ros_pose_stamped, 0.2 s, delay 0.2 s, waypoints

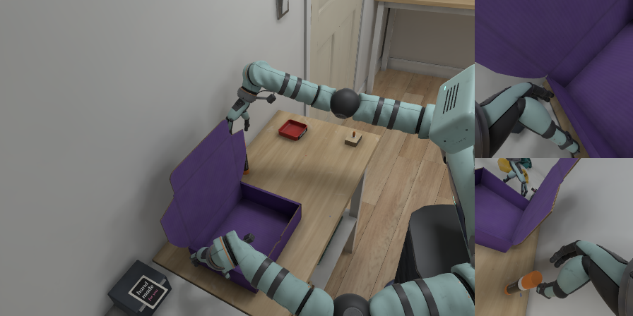R 766 -252 953, 1 0 -100, 75 66 1, 43, tips 13 11 104, 18 67 105, 3 67 105. L 772 185 823, 0 0 -100, -94 34 0, 81, tips 13 10 103, 18 -89 104, 4 -90 105. Base. Camera 495 679 1723, 22 -70 -67, -97 -19 -12
right_pose: {position: {x: 0.7660, y: -0.2524, z: 0.9530}, orientation: {x: 0.414, y: 0.910, z: 0.002, w: 0.005}}
right_gripper: {position: 0.0431}
right_thumb: {thumb_x: 0.0128, thumb_y: 0.0114, thumb_z: 0.1045}
right_index: {index_x: 0.0177, index_y: 0.0671, index_z: 0.1054}
right_middle: {middle_x: 0.0035, middle_y: 0.0670, middle_z: 0.1051}
left_pose: {position: {x: 0.7722, y: 0.1845, z: 0.8234}, orientation: {x: 0.573, y: -0.819, z: 0.000, w: 0.003}}
left_gripper: {position: 0.0806}
left_thumb: {thumb_x: 0.0130, thumb_y: 0.0104, thumb_z: 0.1033}
left_index: {index_x: 0.0178, index_y: -0.0891, index_z: 0.1042}
left_middle: {middle_x: 0.0035, middle_y: -0.0896, middle_z: 0.1052}
base: {forward: 0.0000, left: 0.0000, turn_left: 0.000}

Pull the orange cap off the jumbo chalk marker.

right_pose: {position: {x: 0.7675, y: -0.2497, z: 0.9522}, orientation: {x: 0.416, y: 0.909, z: -0.001, w: -0.001}}
right_gripper: {position: 0.0432}
right_thumb: {thumb_x: 0.0130, thumb_y: 0.0111, thumb_z: 0.1045}
right_index: {index_x: 0.0177, index_y: 0.0673, index_z: 0.1054}
right_middle: {middle_x: 0.0035, middle_y: 0.0667, middle_z: 0.1051}
left_pose: {position: {x: 0.7722, y: 0.1847, z: 0.8208}, orientation: {x: 0.571, y: -0.821, z: -0.004, w: 0.004}}
left_thumb: {thumb_x: 0.0127, thumb_y: 0.0103, thumb_z: 0.1033}
left_middle: {middle_x: 0.0034, middle_y: -0.0896, middle_z: 0.1052}
